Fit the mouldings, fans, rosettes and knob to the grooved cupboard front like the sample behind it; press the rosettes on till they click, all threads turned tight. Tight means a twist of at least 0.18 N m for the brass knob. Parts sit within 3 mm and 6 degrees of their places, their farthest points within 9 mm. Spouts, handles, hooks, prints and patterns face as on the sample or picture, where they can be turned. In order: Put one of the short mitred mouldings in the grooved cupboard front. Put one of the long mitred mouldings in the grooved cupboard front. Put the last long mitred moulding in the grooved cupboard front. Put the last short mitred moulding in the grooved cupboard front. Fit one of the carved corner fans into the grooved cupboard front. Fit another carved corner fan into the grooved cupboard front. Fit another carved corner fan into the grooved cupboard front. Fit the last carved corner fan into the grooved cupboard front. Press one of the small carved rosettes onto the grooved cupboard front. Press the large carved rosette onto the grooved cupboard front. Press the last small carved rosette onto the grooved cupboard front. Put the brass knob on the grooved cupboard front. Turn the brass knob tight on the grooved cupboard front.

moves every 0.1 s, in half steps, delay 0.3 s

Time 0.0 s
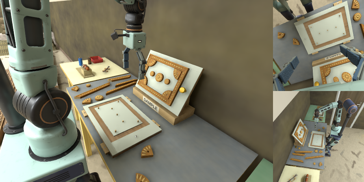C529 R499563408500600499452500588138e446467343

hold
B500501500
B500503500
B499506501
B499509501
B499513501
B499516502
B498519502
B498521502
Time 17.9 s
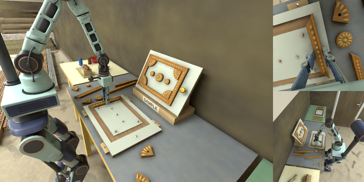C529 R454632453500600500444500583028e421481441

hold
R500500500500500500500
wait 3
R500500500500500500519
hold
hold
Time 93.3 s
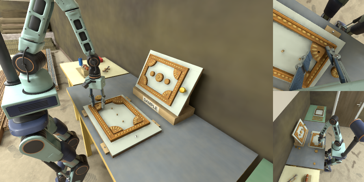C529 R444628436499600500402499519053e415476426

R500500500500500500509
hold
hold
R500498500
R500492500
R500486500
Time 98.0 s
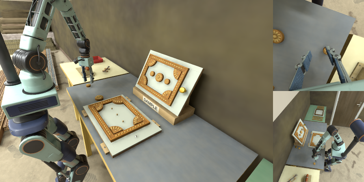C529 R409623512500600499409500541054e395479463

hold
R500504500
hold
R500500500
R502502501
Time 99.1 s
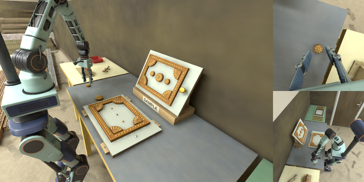C529 R405630519499600500410500544054e395485473

R500506500
hold
hold
R500500500500500500471
hold
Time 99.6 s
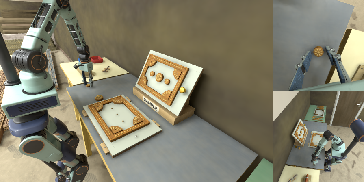C529 R405636519500600500410500544054e395489477

hold
hold
hold
hold
R500490500
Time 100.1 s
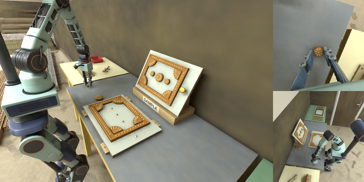C529 R405636518500600500410500544035e395489477

R500470500
R505450493500504500500
R514436478500514500500
R531440455499526502500
R552458427497536501500
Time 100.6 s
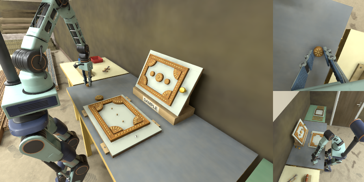C529 R405633519500600500410500544034e395487475

R566478409497544501500
R570492406500544500500
R570498406500544500500
R570502404498544499500
R570502404498544499500
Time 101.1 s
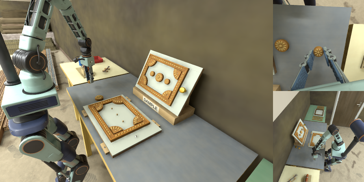C529 R416620504500600500425500566034e395477459

R569502403498544499500
R569500403498546499500
R570500404498544499500
R570500406498544499500
R570500404498544499500
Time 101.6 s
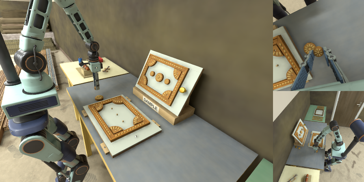C529 R435620478499600500459499591034e401474448

R570502404498544499500
R568506405500544500500
R563510412498542499500
R551516428498536499500
R533520455498528499500
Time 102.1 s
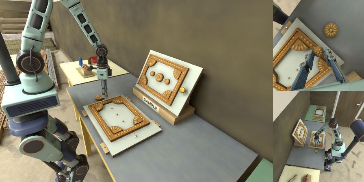C529 R454620452499600500500500600034e409475440

R515522480498518499500
R504518495498510499500
hold
hold
hold
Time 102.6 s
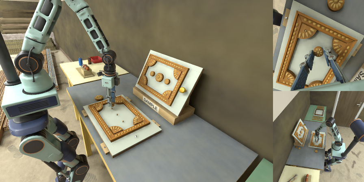C529 R466625436499600500530500595034e420480438

hold
R499510502
R499518502
R500518500
R501514498
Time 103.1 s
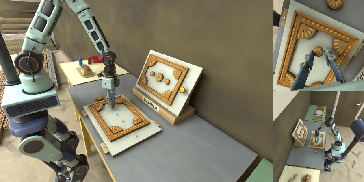C529 R466626436499600499532501595034e420480438

R500510500
R500508500
R500504500
hold
hold
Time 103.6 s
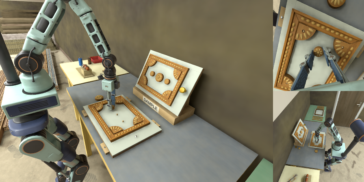C529 R466630436499600499532501595034e424482439

R500506500500502500500
R500512500499502502500
R500514500499502502500
R500518500
hold
hold
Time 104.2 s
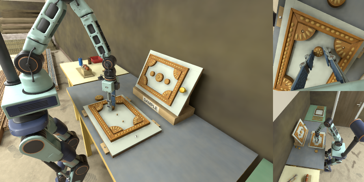C529 R466631436499600499533501594034e425483439

R499512502
R500508500
R500506500
hold
hold
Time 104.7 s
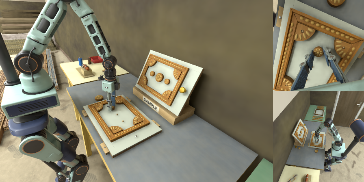C529 R466631436498600499533501594034e425484439

R500500500
hold
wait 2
R500500500500500500540
R500500500500500500540
R500500500500500500540
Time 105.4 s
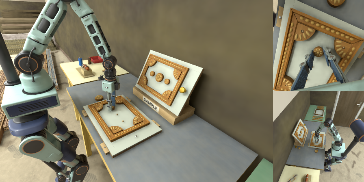C529 R466631436498600499533501594034e425484439

R502500501500500500531
hold
hold
R498494499
R497476501
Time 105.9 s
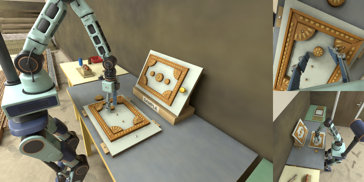C529 R466631436498600499533501594076e425483439

R491462511
R471458535499502502500
R453466562500504500500
R437480584500506500500
R426494594500508500500
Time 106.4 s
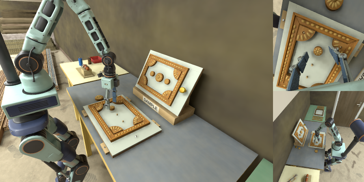C529 R464625438498600500534501594076e421481439

R422504599500510500500
R427508592502510501500
R440510576502508501500
R456514555502506501500
R477518532
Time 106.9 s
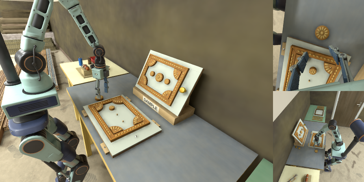C529 R446622462499600499540501592076e406476447

R492518514502502501500
R498510504
hold
hold
hold
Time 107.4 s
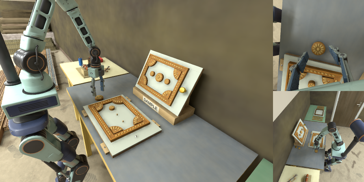C529 R438626472499600499544501590076e402477455

R500516500
R501532498
R501540498499500497500
R501536498
R500524500
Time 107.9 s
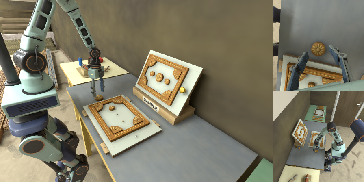C529 R437629472499600500544501590076e404478455

R502514501
R500506500
hold
hold
R500500500500500500471
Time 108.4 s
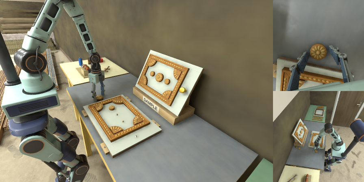C529 R438636472500600499544501590076e409483460

hold
hold
hold
hold
hold
hold
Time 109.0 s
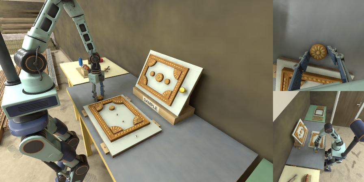C529 R438636471500600499544500590059e410483460

hold
R500490500
R500470500
R504450491
R514438478499502502500
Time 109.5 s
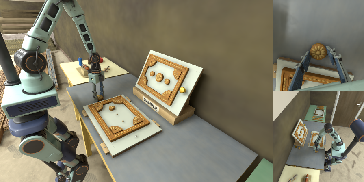C529 R438636471500600499544500590057e410483460

R533444455499506502500
R552460431500506500500
R565478413500508500500
R572492405500508500500
R572498405498508499500
